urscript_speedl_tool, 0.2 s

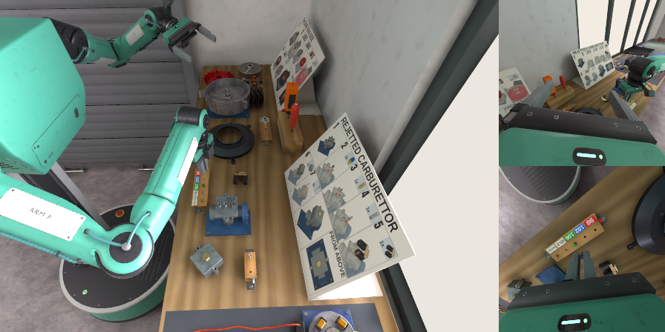R -157 671 581, 1 100 0, 39 -1 92, 8. L -166 403 891, 77 23 -60, -64 22 -74, 110. Base. Camera 764, 0 75 66, 100 0 0

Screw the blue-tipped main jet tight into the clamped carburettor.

speedl(in_tool([-0.133, -0.110, -0.137, 0.03, 0.01, -0.49]), a=5) # right
rq_move(255) # right
speedl(in_tool([0.000, 0.000, 0.000, 0.00, 0.00, 0.00]), a=5) # left
rq_move(0) # left
set_base([0.000, 0.000, 0.00])
